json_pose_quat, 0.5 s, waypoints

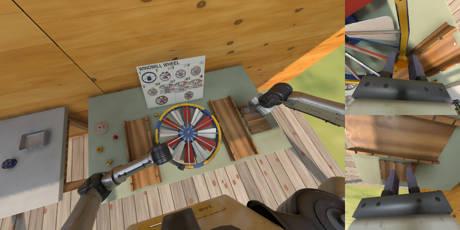R 356 -508 193, 0 1 -100, 95 32 1, 22. L 254 20 109, 0 0 -100, -54 84 0, 33. Base. Head -15 69. Camera 214 -14 801, 35 -9 -93, -26 -97 0
{"right": {"position": [0.356, -0.508, 0.193], "rotation": [0.001, -0.581, -0.814, -0.004], "gripper": 0.022}, "left": {"position": [0.254, 0.020, 0.109], "rotation": [0.000, -0.282, 0.959, -0.001], "gripper": 0.033}, "base": [0.000, 0.000, 0.000], "head": [-0.260, 1.199]}

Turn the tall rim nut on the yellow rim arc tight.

{"left": {"gripper": 0.000}}
